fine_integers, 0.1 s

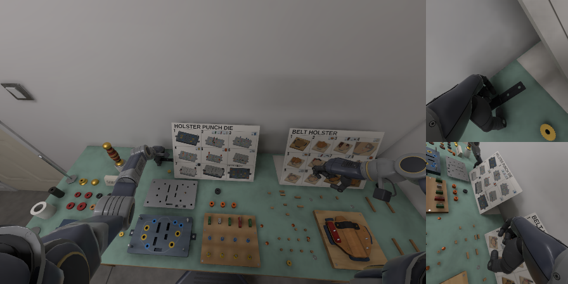R 414 -394 231, 0 0 -100, 70 71 0, 20, tips 17 22 107, 17 71 108, 6 43 74, -9 40 66, -21 39 59. L 645 333 -2, 0 0 -100, -100 0 0, 20, tips 17 -23 107, 17 -71 108, 7 -44 75, -10 -40 66, -21 -39 59. Base. Head 3 48. Camera 112 3 769, 67 4 -74, 5 -100 0
41446,-39371,23065,11933,29036,26,2016,1667,2214,10671,1679,7115,10773,633,4346,7410,-948,4044,6634,-2099,3947,5922,64547,33325,-240,-22160,22253,27,1979,1684,-2281,10675,1677,-7136,10813,660,-4384,7454,-952,-4021,6552,-2145,-3936,5941,0,0,0,519,8375

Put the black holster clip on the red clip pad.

41443,-39366,23068,11934,29036,27,1995,1660,2233,10671,1677,7110,10777,633,4388,7397,-952,4053,6647,-2081,3944,5924,64563,33376,-309,-22165,22255,33,1289,1784,-2781,10675,1777,-6636,10813,661,-4385,7464,-953,-4024,6564,-2089,-3949,5893,0,2,1,541,8379
